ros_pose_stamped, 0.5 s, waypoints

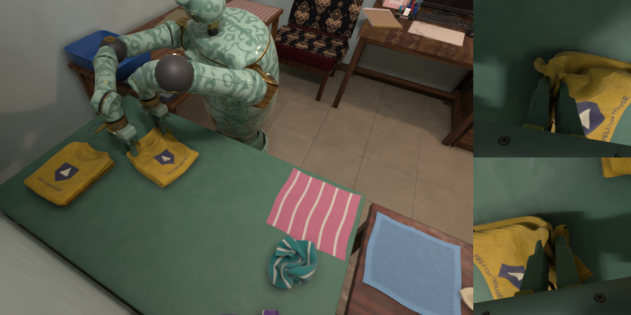R 545 67 831, -6 18 -98, 32 -93 -19, 9. L 411 23 832, -6 18 -98, -31 93 18, 8. Base. Camera 616 765 1541, -40 -50 -77, -81 58 3
right_pose: {position: {x: 0.5453, y: 0.0667, z: 0.8314}, orientation: {x: -0.982, y: -0.162, z: 0.015, w: 0.092}}
right_gripper: {position: 0.0093}
left_pose: {position: {x: 0.4108, y: 0.0233, z: 0.8318}, orientation: {x: 0.161, y: -0.983, z: -0.092, w: 0.013}}
left_gripper: {position: 0.0081}
base: {forward: 0.0000, left: 0.0000, turn_left: 0.000}

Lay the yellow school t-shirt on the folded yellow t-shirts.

right_pose: {position: {x: 0.5468, y: 0.1028, z: 0.9298}, orientation: {x: -0.993, y: -0.103, z: 0.005, w: 0.057}}
right_gripper: {position: 0.0056}
left_pose: {position: {x: 0.4088, y: 0.0765, z: 0.9323}, orientation: {x: 0.100, y: -0.993, z: -0.056, w: 0.004}}
left_gripper: {position: 0.0053}
